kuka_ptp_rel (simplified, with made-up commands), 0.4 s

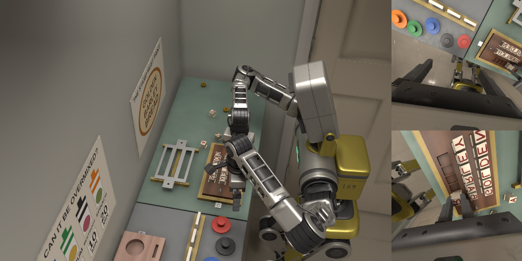R joints 100 30 -79 120 106 -100 15, 322 -70 78, 0 -1 -100, 97 -23 0, 19. L joints 155 50 -117 106 -45 104 -124, 325 229 242, 0 0 -100, 7 -100 0, 110. Torso joints 368. Base. Camera 345 1084 1382, 8 -70 -71, -99 -10 -2

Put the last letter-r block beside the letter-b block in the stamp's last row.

R: PTP_REL {A1 -0.86, A2 -2.39, A3 -0.36, A4 -1.20, A5 -1.49, A6 0.42, A7 -4.41}
R: GRIP(0.0)
L: PTP_REL {A1 -0.02, A2 0.05, A3 -0.02, A4 0.00, A5 -0.03, A6 0.01, A7 -0.04}
